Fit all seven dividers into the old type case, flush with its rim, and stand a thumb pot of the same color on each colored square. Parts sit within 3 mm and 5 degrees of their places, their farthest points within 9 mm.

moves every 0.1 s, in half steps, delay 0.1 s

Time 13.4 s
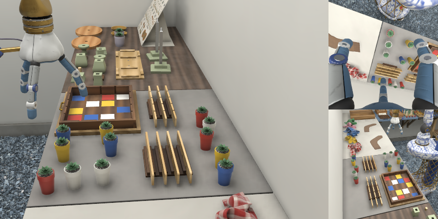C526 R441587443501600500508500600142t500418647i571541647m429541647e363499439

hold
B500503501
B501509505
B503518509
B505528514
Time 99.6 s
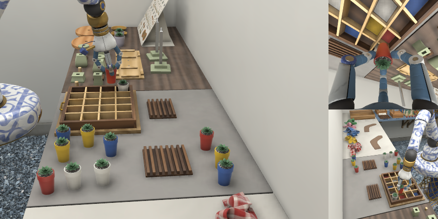C526 R450626595517597517473488596039t500472646i524514646m476514646e407514530

R488532507
R496516501
hold
Rm509493496
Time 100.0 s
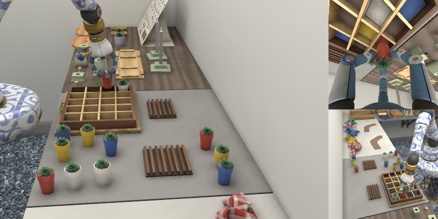C526 R447632597516597517472488595039t500472646i524514646m476514646e408516534

hold
hold
R503512501
R504528500
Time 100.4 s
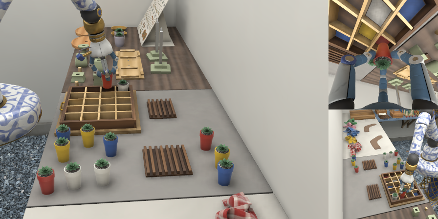C526 R447632597516597517472488595039t500472646i524514646m476513646e408516534

R504540500
R499544498
R499536498
R500524500
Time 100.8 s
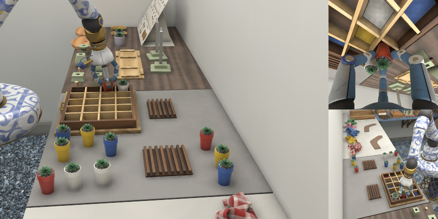C526 R448641597516597517472488595039t500472646i524514646m476513646e411519537

R500510500
hold
hold
R500502500t500504499i496497499m505497499
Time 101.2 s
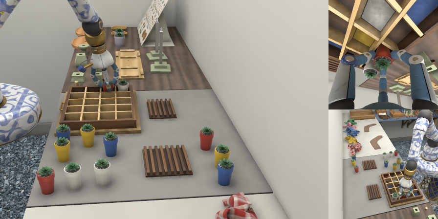C526 R448643597516597517472488595039t500472646i524514646m476513646e412521539

Rt500499500i499500500m501500500
Ri501500500m499500500
R500498500t500498500i501501500m498500500
R499488498t500497500i502501500m498501500
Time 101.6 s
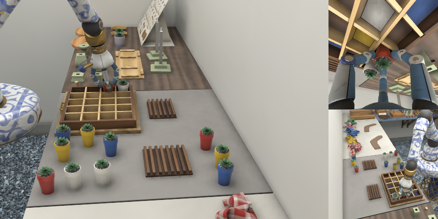C526 R448643597516597517472488595042t500471646i525515646m475514647e412521539

R500474500t500497500i502501500m498501500
R500454500
R500444500m498501500
R500452500i501501500
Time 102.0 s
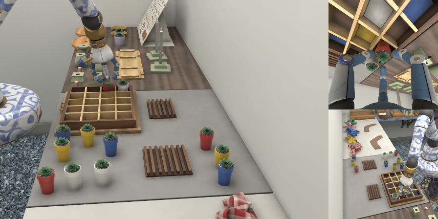C526 R448636597516597517473488595047t500468646i527516646m473515647e410518536

R500468500t500499500i501501500m499501500
R500484500
Ri501500500
hold
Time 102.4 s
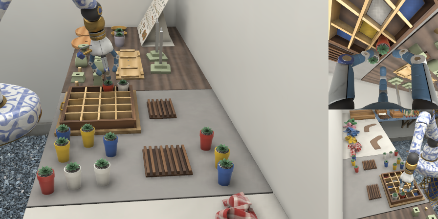C526 R448630597516597517472488595050t500467646i528516647m471516647e408515533

hold
B500497500
B500488500
B501476499
B501464499
B502455499
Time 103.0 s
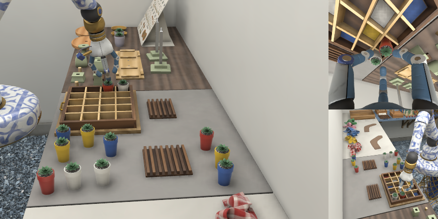C526 R449630592516597516473488595050t500467646i529516647m471516647e409515528

B502448499
B502444498
B502443498
B502446499
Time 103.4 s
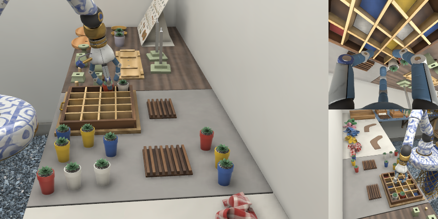C526 R453630570516597517473488596050t500467646i529516647m471516647e413515506

B502451499
B501459499
B501470499
B500482499
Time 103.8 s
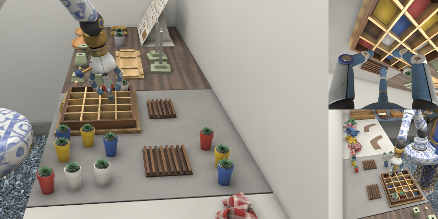C526 R457630548516597517473488596050t500467646i529516647m471516647e417515485

hold
hold
hold
hold
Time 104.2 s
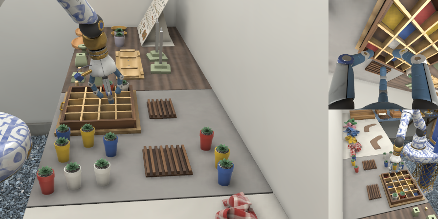C526 R458630544516597517473488596050t500467646i529516647m471516647e417515480

hold
hold
R496492495
R489484487498498501500
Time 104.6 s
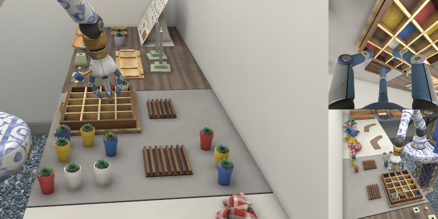C526 R458630544516597517473488596050t500467646i529516647m471516647e417515481

R473484468497496503500
R456490446493494505500
R442492426490490508500
R431494415487488511500
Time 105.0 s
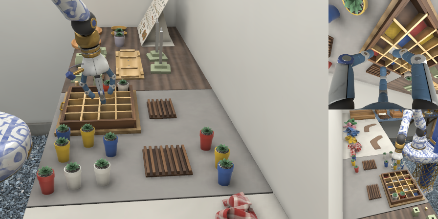C526 R451627535513598514470491595050t500467646i529516647m471516647e413511476

R427500410485486512500
R425504411485484512500
R429510416486486514500
R439518425489490511500
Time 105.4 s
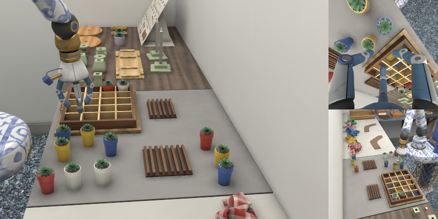C526 R436627516505600505461497592050t500467646i529516647m471516647e403505468

R456528448492492507500
R473534470
R491526487
R496514495499500503500
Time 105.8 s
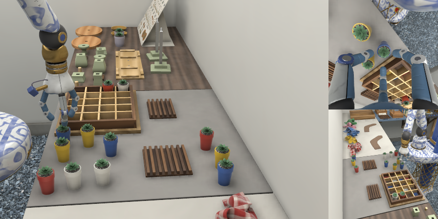C526 R428634506501600501457500590050t500467646i529516647m471516647e401504466

R499504498
hold
hold
hold
R499518503
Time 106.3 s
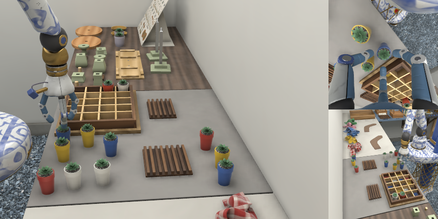C526 R428635505500600500457500590050t500467646i529516647m471516647e403505466

R498536505
R500540506
R501534502
R500520500
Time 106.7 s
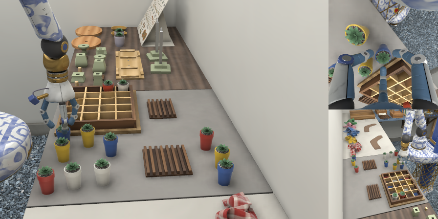C526 R428641506500600500457500590050t500467646i529516647m471516647e408507470

hold
hold
hold
R499500498t500504500i496498500m505498500
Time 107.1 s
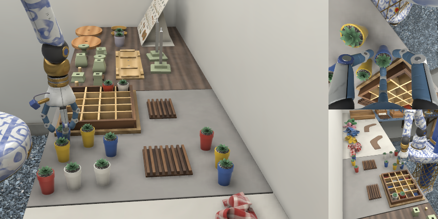C526 R428643506500600500457500590050t500467646i529516647m471516647e410509471

R500502500
R500502500t500504500i496498500m505497500
R500502500t500500501i499500500m501499500
Rt500503499i495497498m505497498
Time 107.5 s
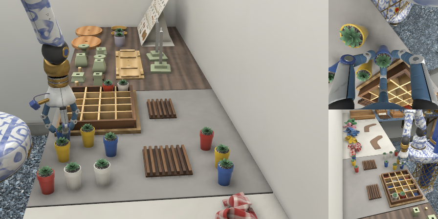C526 R428644506500600500457500590042t500471646i526515647m476514647e411509472

R500498500t500506498i491495497m509495497
R500490500t500508497i489494496m511494496
R499478503
R498458518
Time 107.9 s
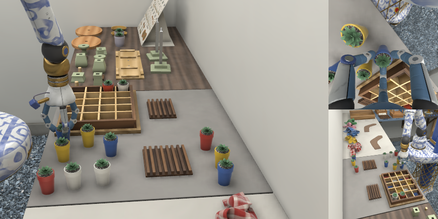C526 R428642506500600500457500590039t500472646i524514646m477513646e410509471

R498440539
R495440571
R493450599
R493466616500500500500
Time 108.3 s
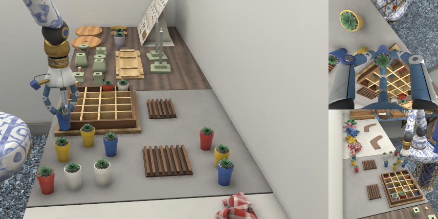C526 R426631517500600500457500590039t500472646i524514646m477513646e404505469

R492480623
R492490623
R492494623
R492498623
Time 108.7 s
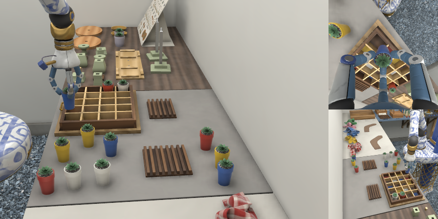C526 R424626544500600500457500590039t500472646i524514646m477513646e409510481

R492500623
R492502623
R492504623
R491506617
